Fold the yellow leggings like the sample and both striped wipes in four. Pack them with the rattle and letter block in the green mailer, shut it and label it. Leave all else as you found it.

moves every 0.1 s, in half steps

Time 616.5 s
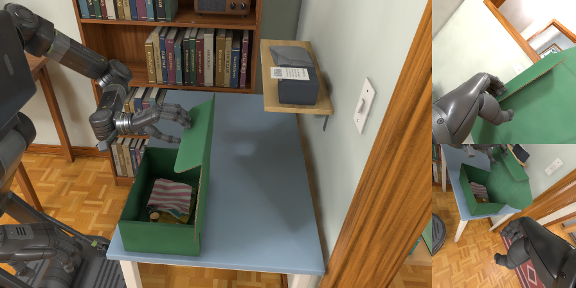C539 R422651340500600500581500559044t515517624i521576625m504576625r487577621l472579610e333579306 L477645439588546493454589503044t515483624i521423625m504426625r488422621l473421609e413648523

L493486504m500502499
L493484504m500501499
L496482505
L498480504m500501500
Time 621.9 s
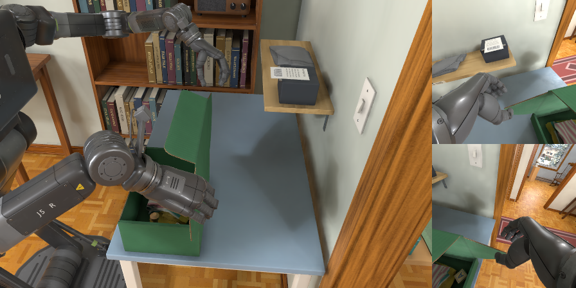C539 R490636369509591541598500479039t515520624i521574625m504574625r487575621l472577609e394618320 L499636494503590457400500493039t515480624i521426625m504426625r487425621l472424609e409613556

hold
hold
R496498498 L496496498
hold
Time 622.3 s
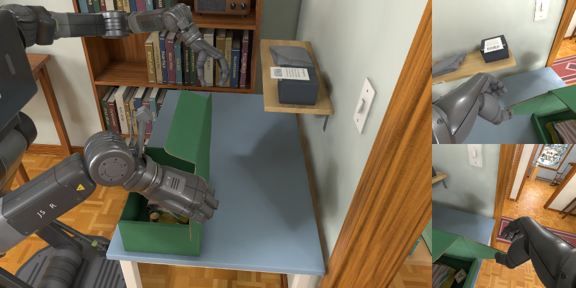C539 R490636368509591541598500479039t515520624i521574625m504574625r487575621l472577609e394618320 L499636493503590457400500493039t515480624i521426625m504426625r487425621l472424609e409613556

hold
L497496499
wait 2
R496506505t500501500i500499500r500497500l500496500 L494506497t500499500i500501500r500503500l500503500
R493514508t500506500i500497500m500498500 L492514493t500495500i500503500m500501500
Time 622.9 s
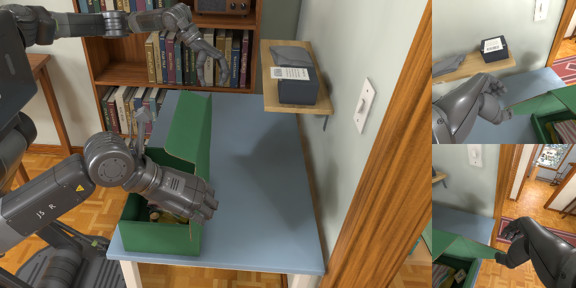C539 R490636369509591541598500479039t515520624i521574625m504574625r487574621l472576609e394618320 L498636493503590457400500493039t515480624i521426625m504426625r488426621l472424609e409614556

R491520512t500502500i500498500r500498500l500499500e496500498 L490522490t500499500i500502500m500502500r500501500l500502500
R491520512t500503500i500498500l500499500e496500498 L490520490t500497500i500502500m500501500r500501500
R493520511t500499500m500499500e495506499 L490520490t500491498i500505499m500503499
R493520511t500501500i500498500m500497500r500498500l500498500 L492520491t500497500i500504500m500504500r500503500l500503500
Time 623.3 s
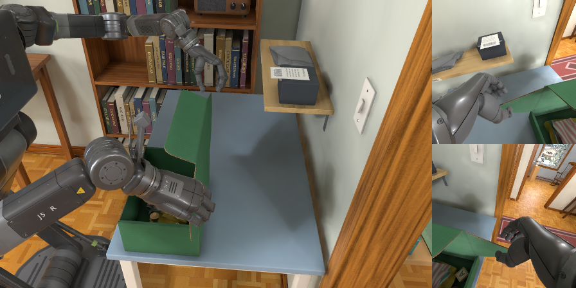C539 R488641371509591541598500479034t515523624i521571625m504572625r487572621l472574609e393619319 L497641491503590458400500493031t515475624i521429625m504428625r488428621l472426609e409615556

R494518510i500499500m500499500r500496500l500496500 L495518491t500499501i500503501r500504500l500504500
R498514508t500507499i500496500m500499500 L498514492i500501501m500503501
R500512507t500503500m500497500 L498514492t500497499i500502499m500499500
R500514507t500505499m500498499 L498514492t500499500i500501499m500501500
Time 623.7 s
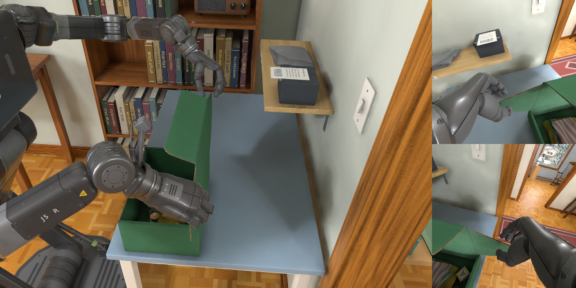C539 R488644373509591541598500479026t515527624i521568625m504570625r487568621l472570609e393620320 L496644489503590458400500493026t515473624i521433625m504431625r488432621l472430609e409617556

R500514507t500499501m500498500 L499514494t500501500
R499512505t500503500i500498500 L499510494
R499506503t501508498i500495499m500498500 L498506497m500501500
Rt500498500i500501500m500499500
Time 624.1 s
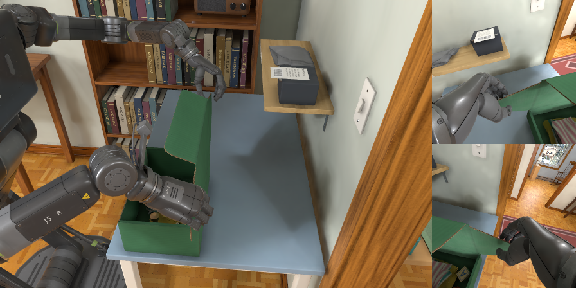C539 R488647374509591541598500479021t515531624i521565625m504567625r487568621l472570609e393622321 L497647488503591458400500493026t515474624i521433625m504432625r488432621l472430609e409618555

R498498501
Rt499498501i500499500m500498500r500498500l501497500 Lt500498500i500501500m500502500r500502500l500503500
Rt500503500i500496500m500496500r500495500l500494500 Lt500496500i500503500m500504500r500504500l500505500
Rt500504500m500496500 Lt500496500m500504500l500505500
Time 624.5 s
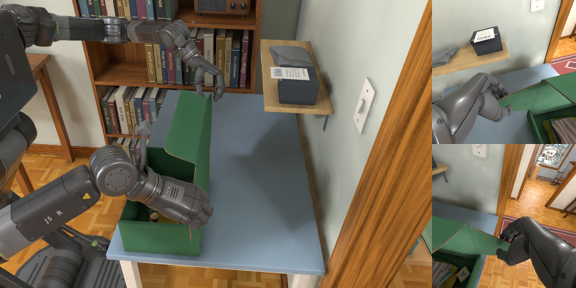C539 R488647374509591541598500479022t515528624i521565625m504566625r487567621l472568609e393622321 L496647488503591458400500493024t515473624i521434625m504434625r488433621l472432609e409618555

Rt500503500i500496500m500496500r500495500l500496500 Lt500496500i500503500m500504500r500504500l500504500
Rt500499500i500501500m500501500 Lt500496500i500503500m500504500r500504500
Rt500504499i500498500m500499500 Li500503500
Rt501510497i500495498m500497499 Li500501500m500501500
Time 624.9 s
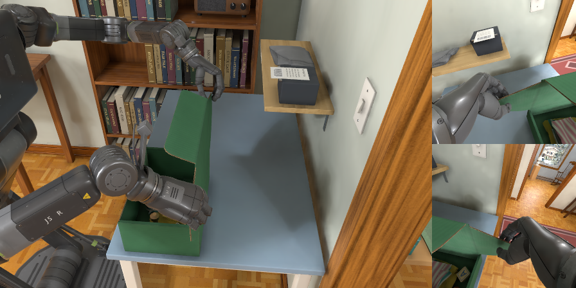C539 R488647374509591541598500479016t515532624i521562625m504563625r487561621l472563609e393622321 L496647488503590458400500493014t515467624i521438625m504439625r488439621l472437609e409618555

Rt501516495i500491497m500495498 Lt500493498i500503499m500502499
Lt501487496i500506499m500504499
Rr500495500l500496500 Lt501486495i500507498m500504499
Rm500498500r501498499l500495500 Lt501491497
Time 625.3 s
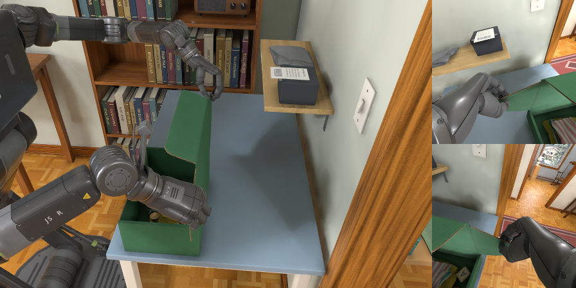C539 R488647374509591541598500479000t516542621i521556623m504559624r487561622l472562610e393622321 L496647488503590458400500493001t516458622i521443624m504442625r488439621l472437609e409618555

Ri499496499r501497499 Lt499510503i500496502m500498501
Rt501506498 Lt499508503i500496502m500499501r500502500l500503500
Rm500498499r500499500 Lt500499500i500501500m500501500r500506500l500506500
Rt501507498i500495499l500498500 Lt501487496i500507498m500505499r500506500l500507500
